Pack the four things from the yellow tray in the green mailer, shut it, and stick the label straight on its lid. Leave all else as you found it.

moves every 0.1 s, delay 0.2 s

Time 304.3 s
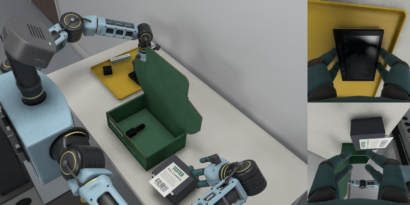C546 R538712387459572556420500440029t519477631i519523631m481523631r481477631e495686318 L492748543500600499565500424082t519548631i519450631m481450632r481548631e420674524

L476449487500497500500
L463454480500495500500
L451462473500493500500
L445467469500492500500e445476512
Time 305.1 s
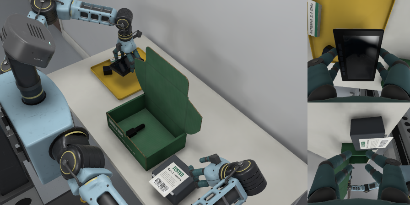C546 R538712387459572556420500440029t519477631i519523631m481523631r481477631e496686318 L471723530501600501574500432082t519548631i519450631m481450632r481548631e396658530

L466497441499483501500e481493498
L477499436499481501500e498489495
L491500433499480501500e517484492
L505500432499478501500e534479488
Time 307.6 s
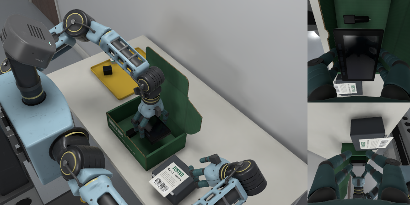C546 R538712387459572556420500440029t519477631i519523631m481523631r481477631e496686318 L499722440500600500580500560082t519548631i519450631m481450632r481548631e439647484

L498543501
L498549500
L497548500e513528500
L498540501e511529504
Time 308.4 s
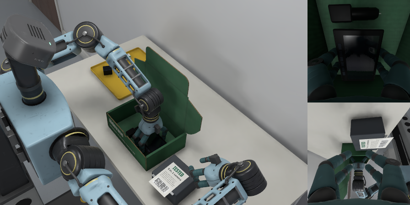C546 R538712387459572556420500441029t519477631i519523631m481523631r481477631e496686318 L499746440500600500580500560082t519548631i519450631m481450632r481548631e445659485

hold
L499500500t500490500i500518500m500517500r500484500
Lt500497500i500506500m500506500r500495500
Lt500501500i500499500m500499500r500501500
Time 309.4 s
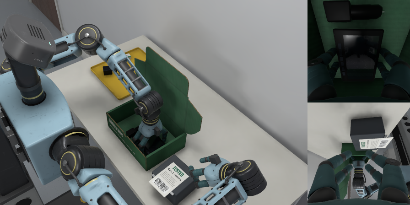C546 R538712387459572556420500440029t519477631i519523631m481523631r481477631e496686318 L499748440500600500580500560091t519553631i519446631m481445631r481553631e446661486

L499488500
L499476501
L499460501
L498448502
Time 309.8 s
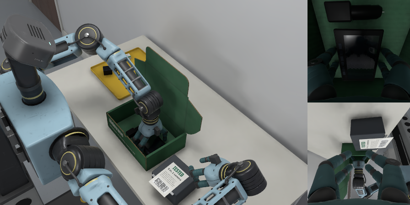C546 R538712387459572556420500440029t519477631i519523631m481523631r481477631e496686318 L499748440500600500580500560099t519558631i519443631m481443631r481557631e446661486

L494441506500499500500
L488443514500498500500
L478459528500495500500
L468476542500492501500
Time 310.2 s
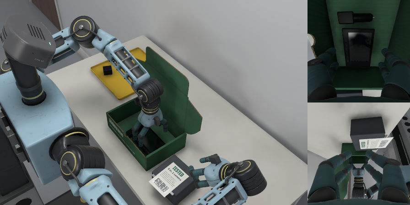C546 R538712387459572556420500440029t519477631i519523631m481523631r481477631e496686318 L499732441500600500580500561099t519558631i519443631m481443631r481557631e442654488

L462490552500490501500
L459496555500490501500
L458499555500490501500
L457499555500490501500
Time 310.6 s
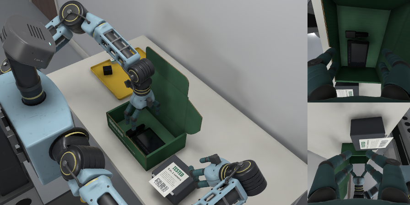C546 R538712387459572556420500440029t519477631i519523631m481523631r481477631e496686318 L490721453501600500575499566099t519558631i519443631m481443631r481557631e432646499

L457499556500490501500e450495536
L458499556500489501500
L458499556501489501500
L460499557501489501500
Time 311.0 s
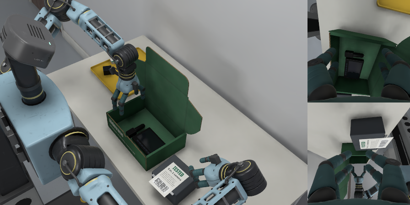C546 R538712387459572556420500440029t519477631i519523631m481523631r481477631e496686318 L477721471501600500567500574099t519558631i519443631m481443631r481557631e416643513

L464500559501487501500
L470501561500484501500
L480501564500481501500e461521519
L490502566500479501500e472527518
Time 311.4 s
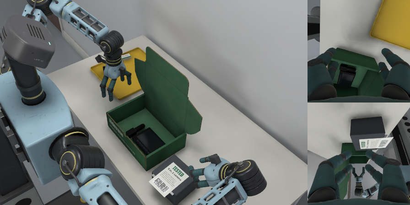C546 R538712387459572556420500440029t519477631i519523631m481523631r481477631e496686318 L464720490501600500557499582099t519558631i519443631m481443631r481557631e397645523

L499504568501477501500e484528515
L505507569501475501500e494521510
L509508569501474501500e502516506
L510508568501473501500e507516506
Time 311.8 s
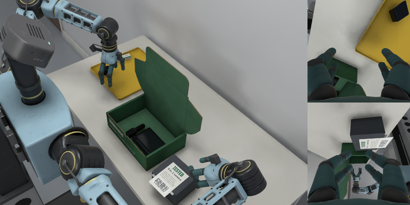C546 R538712387459572556420500441029t519477631i519523631m481523631r481477631e496686318 L459721511501600499536501593099t519558631i519443631m481443631r481557631e385653529

L510508568501473500500e512516505
L510508568502473500500
L510508569502473500500
L511507568502473500500
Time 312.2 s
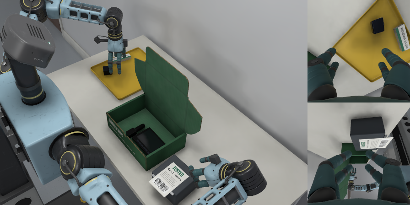C546 R538712387459572556420500441029t519477631i519523631m481523631r481477631e496686318 L463723534500600499507501600099t519558631i519443631m481443631r481557631e386658531

L511507567501473500500
L510507563501474500500
L508506553501479500500
L506505540502484499500
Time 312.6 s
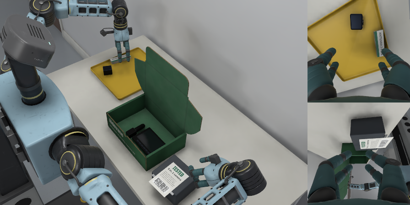C546 R538712387459572556420500441029t519477631i519523631m481523631r481477631e496686318 L466725556499600499476501597099t519558631i519443631m481443631r481557631e394662531

L503503524502490499500
hold
hold
L499500501
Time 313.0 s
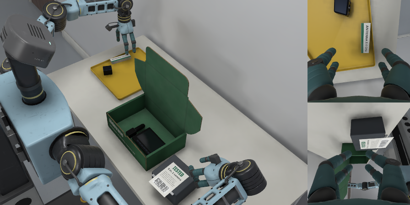C546 R538712387459572556420500441029t519477631i519523631m481523631r481477631e495686318 L469727571500600499457501590099t519558631i519443631m481443631r481557631e404666530

hold
hold
L499508500t500487500i500512500m500511500r500489500
L499516500
L499523499t500488500i500512500m500511500r500489500
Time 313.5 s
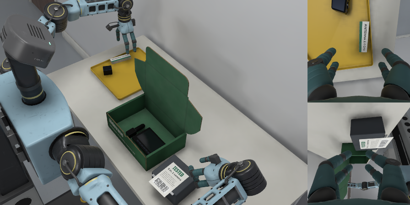C546 R538712387459572556420500440029t519477631i519523631m481523631r481477631e495686318 L469727572500600500455500589099t519558631i519443631m481443631r481557631e405666530

L499525499i500505500m500509500r500491500
L499525499t500495500i500505500m500504500r500496500
L498525498500499500500t500497500i500505500m500504500r500496500
L498523499t500497500i500505500m500504500r500497500
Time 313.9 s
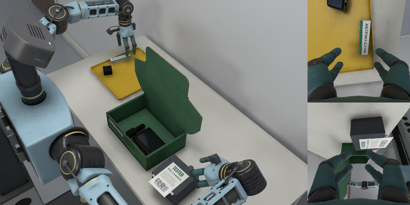C546 R538712387459572556420500441029t519477631i519523631m481523631r481477631e495686318 L469733572500600500455500589072t519543631i519455631m481455631r481545631e405669530

L498521499t500493500i500510500m500510500r500490500
L499518499t500500501i500501500m500501500r500499500
L499516498t500502500
L501510496
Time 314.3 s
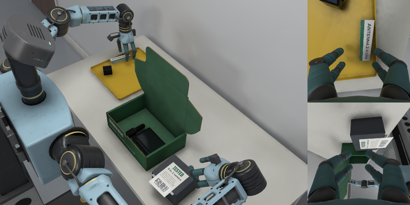C546 R538712387459572556420500440029t519477631i519523631m481523631r481477631e495686318 L469741572500600500454500589064t519540631i519459631m481459631r481541631e406672531

L502505493
L503501491
L503500491
L502499493
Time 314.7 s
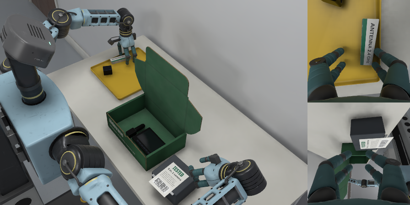C546 R538712387459572556420500440029t519477631i519523631m481523631r481477631e495686318 L469746571500600500454500589064t519541631i519460631m481460631r481540631e406674531

hold
hold
L499500500
hold
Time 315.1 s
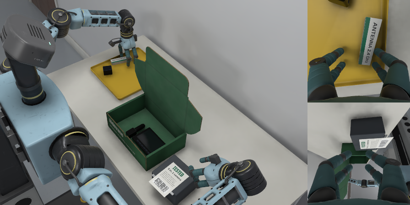C546 R538712387459572556420500440029t519477631i519523631m481523631r481477631e495686318 L470746568500600500454500589064t519541631i519460631m481460631r481540631e406673531

hold
L497500502500502500500t500488500i500512500m500511500r500489500
L496500503500504500500
L494500505500506500500t500490500m500511500r500489500
L494500506500507500500i500506499m500506499r500494499
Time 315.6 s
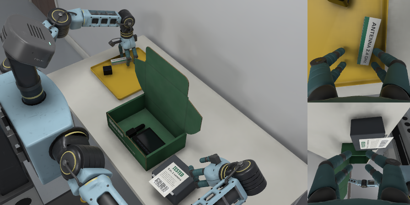C546 R538712387459572556420500440029t519477631i519523631m481523631r481477631e495686318 L470746569500600500455500590053t519535631i519465631m481464632r481536632e406673531

L494501506500507500500t500498500i500502500
L494502505500506500500t500496499i500505499m500506499r500494499
L495505504500504500500t500499500i500500501m500501500r500499500
L496507503500503500500
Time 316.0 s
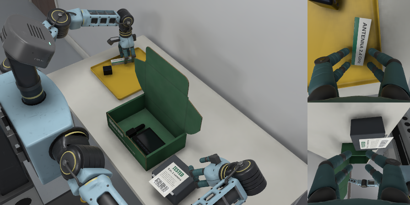C546 R538712387459572556420500440029t519477631i519523631m481523631r481477631e495686318 L469746571500600500462500593039t519528631i519472631m481472631r481528631e405674531

Li500499500
hold
Lm500499500r500501500
hold
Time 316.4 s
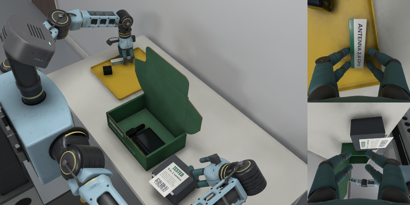C546 R538712387459572556420500441029t519477631i519523631m481523631r481477631e495686318 L468748572500600500466500594038t519527631i519473631m481473631r481527631e405675531

hold
Lt500495500i500504500m500505500r500495500
hold
Lt500495500i500504500
Lt500495500i500504500m500505500r500495500
Lt500495500i500504500m500504500r500496500
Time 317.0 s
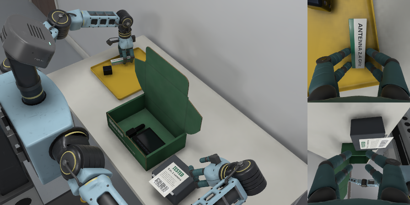C546 R538712387459572556420500440029t519477631i519523631m481523631r481477631e495686318 L468748572500600500466500594031t519523631i519476631m481477631r481523631e405675531

Lt500499500i500500501m500501500r500499500
Lt500497499i500505499m500505499r500495499
Lt500494498i500511497m500510497r500490497
Lt500491496i500514495m500514495r500487495
Lt500492497r500488496
L499494499
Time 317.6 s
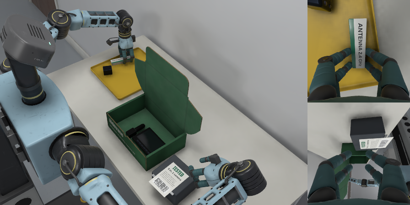C546 R538712387459572556420500440029t519477631i519523631m481523631r481477631e495686318 L468748572500600500466500594025t519520631i519478631m481479631r481521631e405675531

L499483499m500512496
L498469495500502500500
L496457486500505500500e486475500
L494456470500510500500
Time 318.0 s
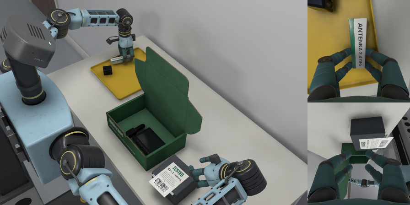C546 R538712387459572556420500440029t519477631i519523631m481523631r481477631e495686318 L468745572500600500466500594025t519519630i519479631m481479631r481520631e405674531

L490465453500516500500
L488476440500521500500
L487482433499523500500
L487485431499524500500
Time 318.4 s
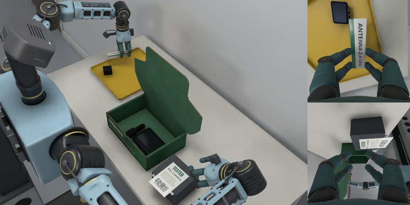C546 R538712387459572556420500440029t519477631i519523631m481523631r481477631e495686318 L466732561500600501478499597025t519519630i519479631m481479631r481520631e398666532

L487485430499524501500
L487486431499524501500
L487485431499524501500e490489497
L487486430498524500500e495488496
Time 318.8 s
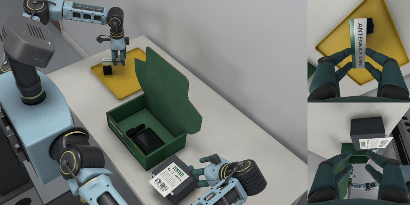C546 R538712387459572556420500440029t519477631i519523631m481523631r481477631e496686318 L463727538500600502505498600025t519519630i519479631m481479631r481520631e387661532

L487486430498524500500
L490488430499523501500
L495492430499520501500
L505496431499517501500
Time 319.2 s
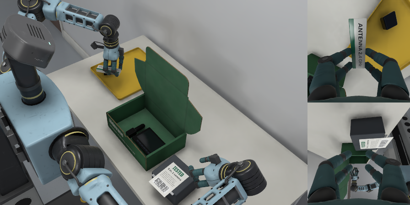C546 R538712387459572556420500440029t519477631i519523631m481523631r481477631e496686318 L460723518501600501529499596025t519519630i519479631m481479631r481520631e384657531

L516499433499515500500
L526500435498514500500e554485480
L534501438498513500500
L538501439498512500500
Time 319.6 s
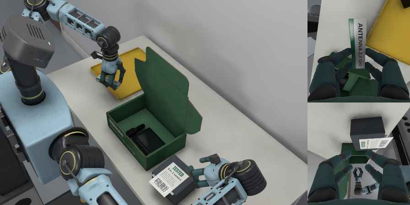C546 R538712387459572556420500440029t519477631i519523631m481523631r481477631e496686318 L461721495500600502548499588025t519519630i519479631m481479631r481520631e393653528

L540502440499511500500
L541501441499511499500
L541501441499512499500
L540501441499512499500
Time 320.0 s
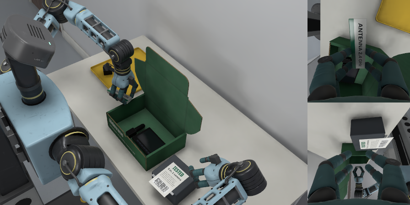C546 R538712387459572556420500440029t519477631i519523631m481523631r481477631e496686318 L475721473499600501561500579025t519519630i519479631m481479631r481520631e413649519

L540502441499512499500
L540502441499511499500
L540501442499511499500
L535501448499510499500
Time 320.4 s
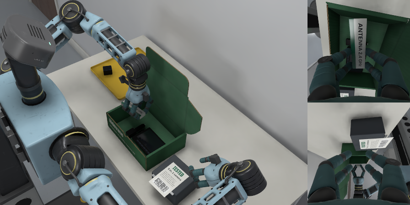C546 R538712387459572556420500441029t519477631i519523631m481523631r481477631e496686318 L489721454499600501571500570025t519519630i519479631m481479631r481520631e431651505

L528501457499508499500
L519501471499506498500
L510500484
hold
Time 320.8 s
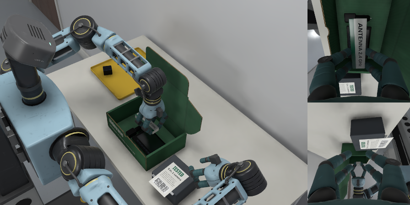C546 R538712387459572556420500441029t519477631i519523631m481523631r481477631e496686318 L501722438499600501578500562025t519519630i519479631m481479631r481520631e443656488

hold
hold
hold
L499508500
L499517500
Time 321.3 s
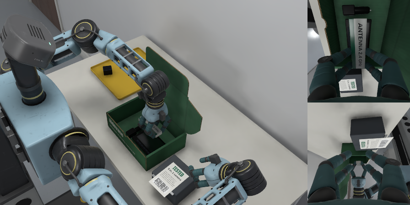C546 R538712387459572556420500440029t519477631i519523631m481523631r481477631e496686318 L503722435500600500580499560025t519519630i519479631m481479631r481520631e445657484

L498529500
L498537500
L498541500
L498539500
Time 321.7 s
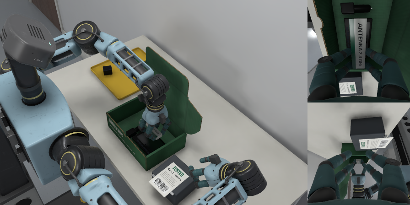C546 R538712387459572556420500441029t519477631i519523631m481523631r481477631e496686318 L503727435500600501580499560025t519519630i519479631m481479631r481520631e445659484

L498533500500500500500
L498525500
L499514500
L499506500
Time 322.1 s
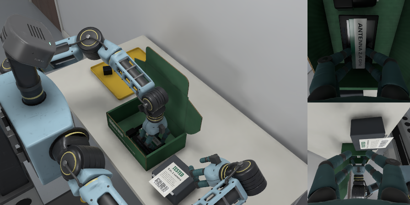C546 R538712387459572556420500441029t519477631i519523631m481523631r481477631e496686318 L503740435500600500580500560025t519519630i519479631m481479631r481520631e447665484

hold
hold
hold
Lt500497499i500506498m500506498r500494498
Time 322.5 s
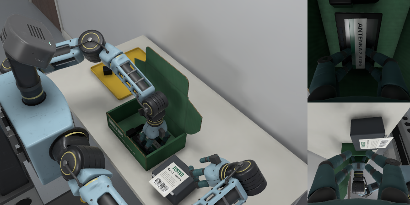C546 R538712387459572556420500440029t519477631i519523631m481523631r481477631e496686318 L503744435500600500580500560025t519520630i519478631m481479631r481520631e448667484

Lt500499500i500499500m500499500r500499500
Lt500502500i500498500m500498500r500502500
Lt500504500i500496500m500496500r500504500
Lt500507500i500495500m500495500r500506500
Lt500506500m500495500r500506500
Li500498500m500497500r500504500
hold
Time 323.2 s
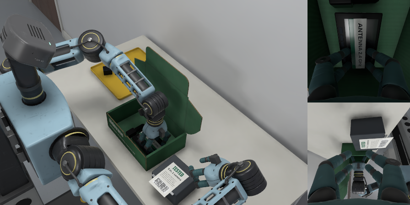C546 R538712387459572556420500440029t519477631i519523631m481523631r481477631e496686318 L503744435500600500580500560036t519525631i519473631m481474631r481525631e448667484

L498494501
L498483501
L499468501
L499452500
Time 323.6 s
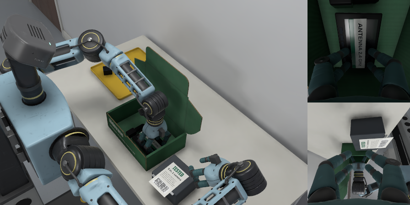C546 R538712387459572556420500440029t519477631i519523631m481523631r481477631e496686318 L503743435500600500580500560039t519528631i519472631m481472631r481528631e448667484

L494447507500499500500
L484452520500496500500e483471520
L473466535500493500500e476473535
L465481547500491500500e470477545
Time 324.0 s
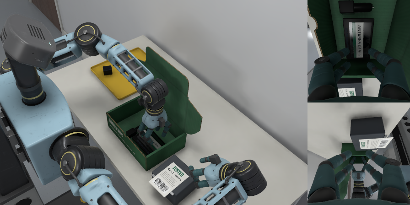C546 R538712387459572556420500440029t519477631i519523631m481523631r481477631e496686318 L502728436501600500579499561039t519528631i519472631m481472631r481528631e446661485

L460491553500489501500
L458497556500489501500
L457499556500489501500
L457499556500489501500
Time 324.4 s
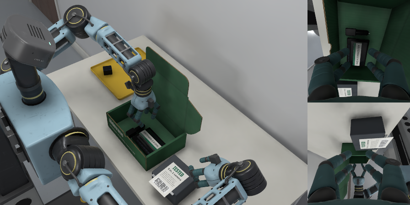C546 R538712387459572556420500440029t519477631i519523631m481523631r481477631e496686318 L491721451501600500572499569039t519528631i519472631m481472631r481528631e436652499

L457499556500489501500
L458499556500488501500
L458499556500488501500
L458499556500488501500
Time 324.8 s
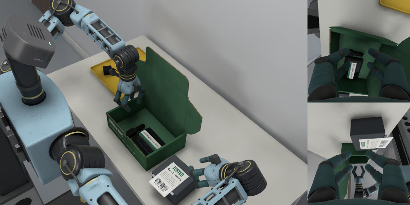C546 R538712387459572556420500440029t519477631i519523631m481523631r481477631e496686318 L477721470501600500563499578039t519528631i519472631m481472631r481528631e420649515

L460500557500487502500e443506525
L463500559501485501500
L469502561501482501500
L474504564501478501500
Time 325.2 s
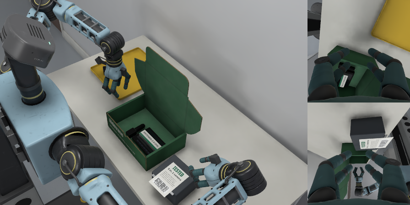C546 R538712387459572556420500440029t519477631i519523631m481523631r481477631e496686318 L464721488501600500551500586039t519528631i519472631m481472631r481528631e401651526

L479506566500476501500
L481507567500475501500
L483508568501474501500
L483508567501474501500
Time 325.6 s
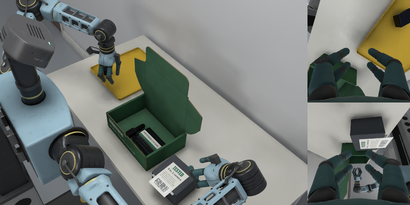C546 R538712387459572556420500440029t519477631i519523631m481523631r481477631e496686318 L456722509501600499529500596039t519528631i519472631m481472631r481528631e384656530

L483508567501474501500
L483508565501475501500
L485508559501478500500
L487506548501482500500
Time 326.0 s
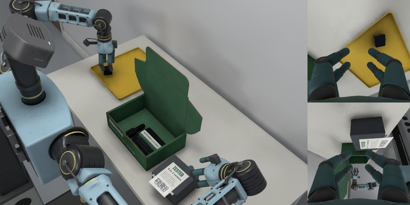C546 R538712387459572556420500441029t519477631i519523631m481523631r481477631e496686318 L451724532500600499500501600039t519528631i519472631m481472631r481528631e375662532

L491504533501487500500
L494503518
hold
hold
